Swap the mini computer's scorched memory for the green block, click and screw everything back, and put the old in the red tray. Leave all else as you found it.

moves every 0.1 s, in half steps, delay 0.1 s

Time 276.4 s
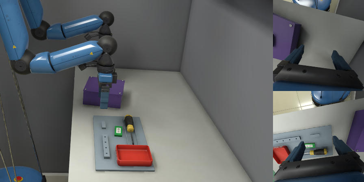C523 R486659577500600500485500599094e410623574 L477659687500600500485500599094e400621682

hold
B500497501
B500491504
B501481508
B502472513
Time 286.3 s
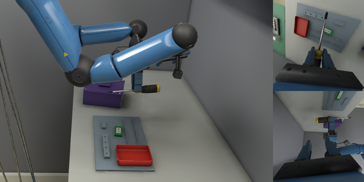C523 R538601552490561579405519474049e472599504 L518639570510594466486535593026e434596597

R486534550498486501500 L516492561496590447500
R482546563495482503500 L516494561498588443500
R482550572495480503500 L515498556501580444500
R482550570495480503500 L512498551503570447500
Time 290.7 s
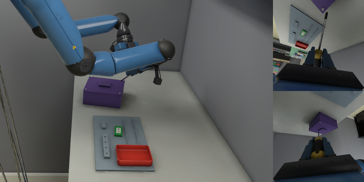C523 R515632602461564566421513440033e468599525 L514637605531580449586500551026e420597611

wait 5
L500500500500500500518
hold
hold
hold
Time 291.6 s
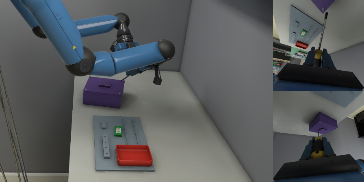C523 R515632602461564566421513440033e468599525 L514637605531580449586500551027e420597611

hold
hold
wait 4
L495488507
L487466520
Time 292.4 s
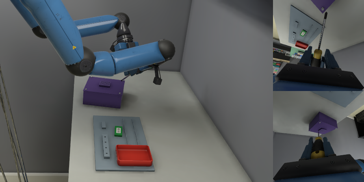C523 R515632602461564566421513440033e468599525 L514637605531580449586500551044e420597611

R492498508493504506500 L477452538
R481498518481514514500 L467446551
R465498535466526524500 L457456569501498498500
R447496551447540536500 L450476585
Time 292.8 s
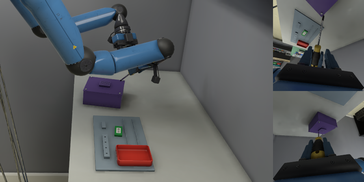C523 R514632604461567563418505444033e468599527 L509627613531580449586499551044e418597614

R437494564438554538500 L445494592502498496500
R435494570435562535500 L447498592502498496500
R433492569434568530500 L448500589501498498500
R432492571435574524500 L448500589502498496500
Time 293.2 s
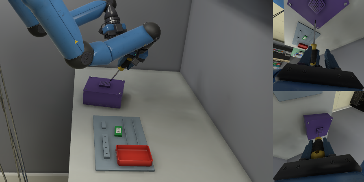C523 R501631617462581545408465485033e465596537 L498624632534580451585497553044e412599620

R432492571437580519500 L447500588503496497500
R431490575441586509500 L445500592503496497500
R429490578447590501500 L444500594
R429490578455592494500 L443500595501498498500
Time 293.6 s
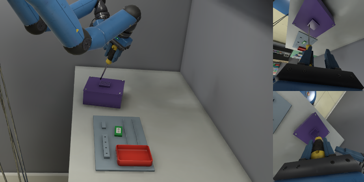C523 R486630633471593524426463556033e460589553 L486624652537580453583494555044e407598628

R434490578462592488500 L445498596502496496500
R437490575472590484500 L446498594502496496500
R444490565481580483500 L449500587503498497500
R460492548489560484500 L461500566
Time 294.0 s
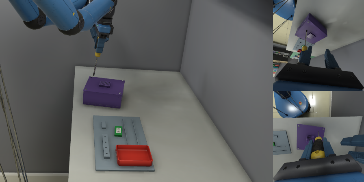C523 R471628650491599508480490597033e451578570 L474624673541579454582491557044e403595638

R477492529494540489500 L473498543503498499500
R489496510 L488498519
L498498504
R502498496502502501500
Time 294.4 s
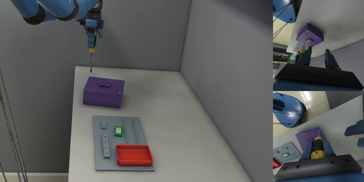C523 R464627658501600503511497599033e445569578 L467624684542579456581489558044e401593643

hold
R500500500500500500500
hold
hold
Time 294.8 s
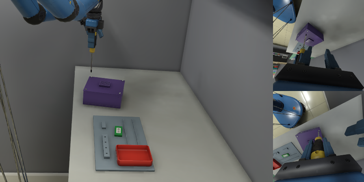C523 R465627658501600504512496599033e445570578 L468624684542579456581489558044e402593643

hold
hold
hold
hold
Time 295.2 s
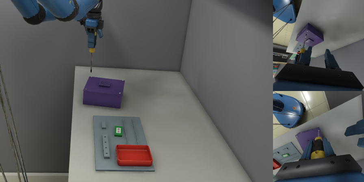C523 R465627658501600504512496599033e445570578 L467624684542579456581489558044e401593643

R500498500
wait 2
R502506501498502499500
R501514503498504499500
R501520503
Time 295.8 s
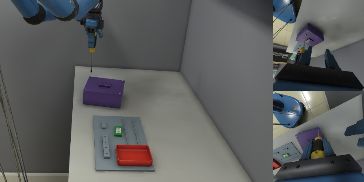C523 R465628658501600503512497599033e446569578 L467624684542579456581489558044e401593643

R501522503
R500522500
R500520500500492500500
R501512498501450498500
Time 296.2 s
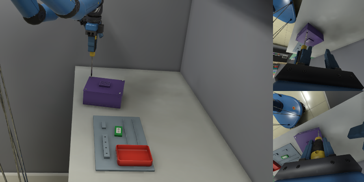C523 R465633659501600503513497599033e446567579 L467624684542579456581489558044e401593643

R500506496499414497500
R500506496499436497500
R501506498498476499500
hold
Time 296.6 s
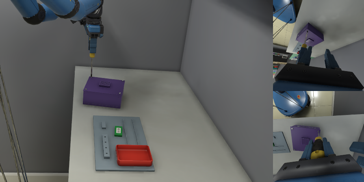C523 R465633658501600504471497596032e446567579 L467624684542579456581489558044e401593643

hold
R502506496500450500500
R502506496499402497500
R502506496500386496500
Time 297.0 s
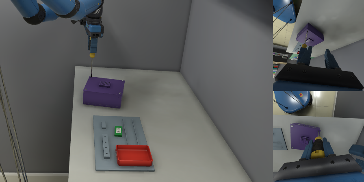C523 R465633658501600503456497590032e446567579 L467624684542579456581489558044e401593643

R502506496498384495500
R503506497497384497500
R505506498497384497500
R505506498498384495500
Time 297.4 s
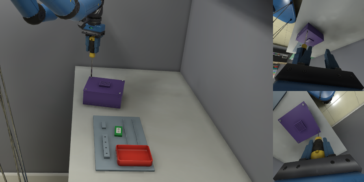C523 R466633658501600503403500525032e446567579 L467624684542579456581489558044e401593643

R503506499498382495500
R503506499498384495500
R504506500500384496500
R504506502500384496500
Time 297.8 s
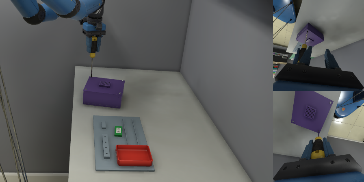C523 R466633658500600503419502441032e447567579 L467624684542579456581489558044e401593643

R504506502498382495500
R501506503499382493500
R501506503501384494500
R501506503500384496500
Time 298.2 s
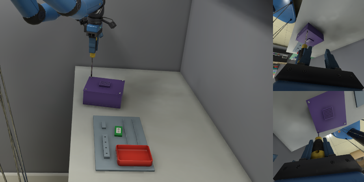C523 R466633659500600503494503400032e447565580 L467624684542579456581489558044e401593643

R501506503500384496500
R499506502500384496500
R499504502500392496500
R499496502501438498500
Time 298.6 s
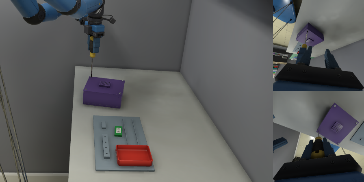C523 R466633659500600503572502431032e447564581 L467624684542579456581489558044e401593643

R500488500501492498500
R501486498502550501500
R502492496501592503500
R502496496501608503500
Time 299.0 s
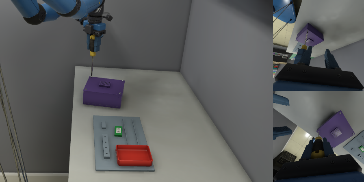C523 R466632659501600503579501438032e446566580 L467625684542579456581489558044e402593643

R501498498501612503500
R499500497501612503500
R500498496500612504500
R500498496500612504500
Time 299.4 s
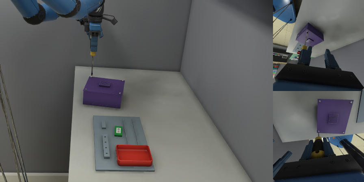C523 R467631659501600503507503400032e447567579 L467624684542579456581489558044e402593643

R500500496501612503500
R497500497501612503500
R497498497501614503500
R496498498501614503500
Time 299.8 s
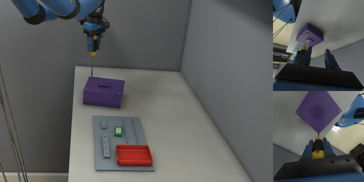C523 R466632658501600503429503429032e446568579 L467624684542579456581489558044e402593643

R496500498500612504500
R498500499502612505500
R498498499503612503500
R497500501501612503500
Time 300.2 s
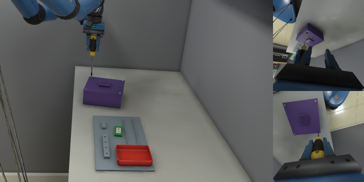C523 R466631658501600503400500507032e446568578 L467624684542579456581489558044e401593643

R496500500501614503500
R497498501501614503500
R497498501501612503500
R498498504502612505500
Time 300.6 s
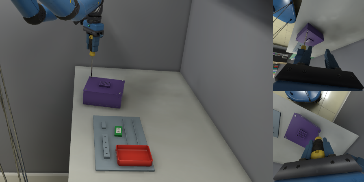C523 R465632658501600503440498580032e446568579 L467624684542579456581489558044e402593643

R499498502503612503500
R501498503501614503500
R499500502501606503500
R499508502501570503500
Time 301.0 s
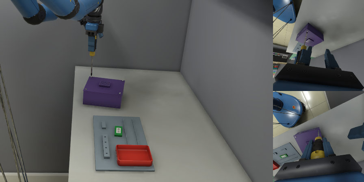C523 R465632659501600503522497598032e446567579 L467624684542579456581489558044e401593643

R500518500
R501512498501464498500
R499506497499410497500
R500506496499386497500
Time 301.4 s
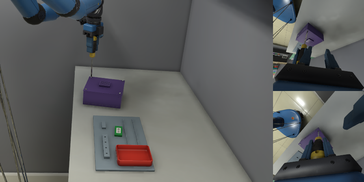C523 R465633659501600503540497592032e446566580 L467624684542579456581489558044e402593643

R500506496499384497500
R502506496499382497500
R502506496497382497500
R502506496498382495500
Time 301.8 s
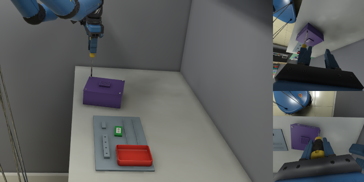C523 R465633658501600503457497590032e446567579 L467624684542579456581489558044e401593643

R502506496498382495500
R503506497497384497500
R505506498499384497500
R505506498499382497500
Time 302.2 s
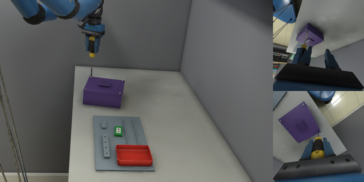C523 R465633658501600503403500525032e446567579 L467624684542579456581489558044e401593643

R504506500498382495500
R502506501498382495500
R502506501498382495500
R502506501500384496500
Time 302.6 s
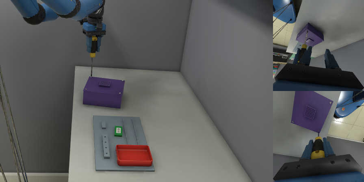C523 R466633658500600503419502441032e447566579 L467624684542579456581489558044e401593643

R502506501500384496500
R502506501500382496500
R501506503500382496500
R501506503500382496500
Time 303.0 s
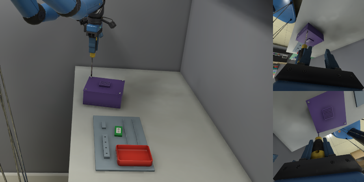C523 R466633659500600503493503400032e447566580 L467624684542579456581489558044e401593643

R499506502500382496500
R499506502500382496500
R499506502500390496500
R499506502500432496500
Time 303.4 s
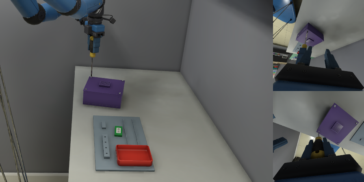C523 R466633659500600503572502431032e447564581 L467624684542579456581489558044e401593643

R500506500501474498500
hold
hold
R500496500501504498500
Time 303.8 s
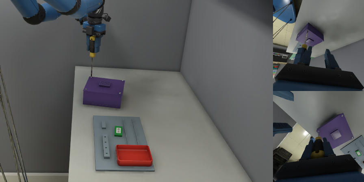C523 R466633659501600503590501456032e447564581 L467624684542579456581489558044e402593643

R500488500500518500500
R503486499502554501500
R503490499501592503500
R500496496500610504500
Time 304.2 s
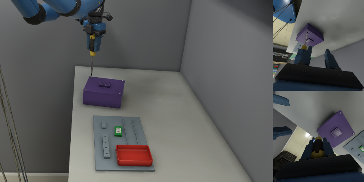C523 R466631659501600503579501439032e447566580 L467624684542579456581489558044e402593643

R500498496501612503500
R500500496501612503500
R499500497501612503500
R499500497500612504500
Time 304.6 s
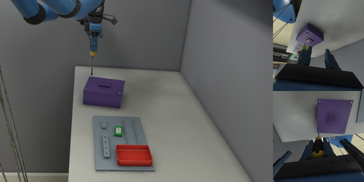C523 R466631659501600503507503400032e447567579 L467624684542579456581489558044e402593643

R499500497500612504500
R500498496501612503500
R497498497501614503500
R496498498501614503500
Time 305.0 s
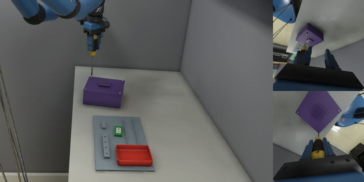C523 R466631658501600503429503429032e446568579 L467624684542579456581489558044e402593643

R496498498501612503500
R496500498500612504500
R498500499502612505500
R498498499503612503500
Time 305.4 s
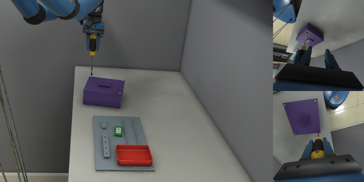C523 R466631658501600502400501507032e446568579 L467624684542579456581489558044e402593643

R497500501501612503500
R497500501501612503500
R497498501501612503500
R497498501501614503500
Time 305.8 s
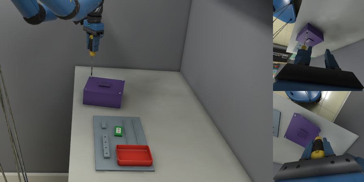C523 R465631658501600503440498580032e446568579 L467624684542579456581489558044e402593643

R498498504501614503500
R500498504503612503500
R501500503503606503500
R500510500501572503500
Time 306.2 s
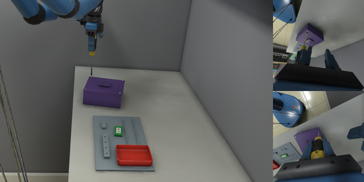C523 R465631659501600503521497598032e446567579 L467624684542579456581489558044e401593643

R500516500500524500500
R501512498500462500500
R499506497499412497500
R500506496499388497500
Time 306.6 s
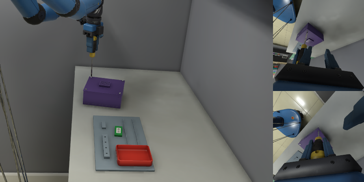C523 R465633659501600503539497592032e446566580 L467624684542579456581489558044e402593643

R500506496499382497500
R502506496499382497500
R502506496498384495500
R502506496498382495500
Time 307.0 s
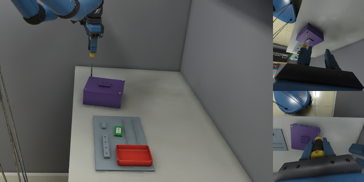C523 R465633658501600503457497590032e446567579 L467624684542579456581489558044e401593643

R503506497498382495500
R503506497499382497500
R505506498499382497500
R504506500498384495500
